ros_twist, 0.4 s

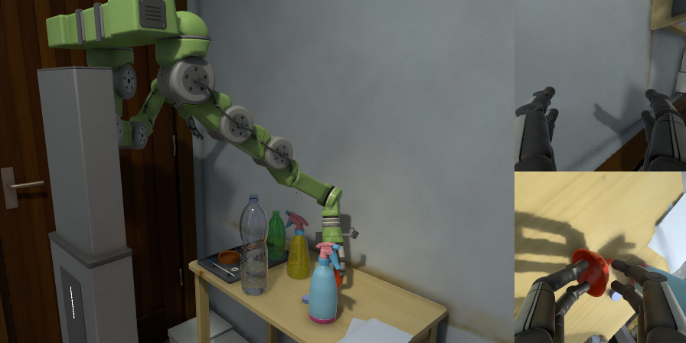R 529 -355 64, -25 -28 -93, -62 -69 37, 32, tips 18 -24 147, 18 24 146, -18 24 146, -18 -24 146. L 578 357 510, 81 -13 -58, -56 14 -82, 126, tips 18 74 147, 18 -74 147, -18 -74 147, -18 74 147. Base. Camera -505 -1035 681, 69 69 -22, 71 -71 -1

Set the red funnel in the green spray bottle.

right_twist: {linear: {x: 0.000, y: 0.000, z: 0.000}, angular: {x: 0.00, y: 0.00, z: 0.00}}
right_gripper: {position: 0.022}
right_thumb: {thumb_x: 0.000, thumb_y: 0.016, thumb_z: 0.000}
right_index: {index_x: 0.000, index_y: -0.011, index_z: 0.000}
right_middle: {middle_x: 0.000, middle_y: -0.011, middle_z: 0.000}
right_ring: {ring_x: 0.000, ring_y: 0.011, ring_z: 0.000}
left_twist: {linear: {x: 0.000, y: 0.000, z: 0.000}, angular: {x: 0.00, y: 0.00, z: 0.00}}
left_gripper: {position: 0.126}
left_thumb: {thumb_x: 0.000, thumb_y: 0.000, thumb_z: 0.000}
left_index: {index_x: 0.000, index_y: 0.000, index_z: 0.000}
left_middle: {middle_x: 0.000, middle_y: 0.000, middle_z: 0.000}
left_ring: {ring_x: 0.000, ring_y: 0.000, ring_z: 0.000}
cmd_vel: {linear: {x: 0.000, y: 0.000}, angular: {z: 0.000}}
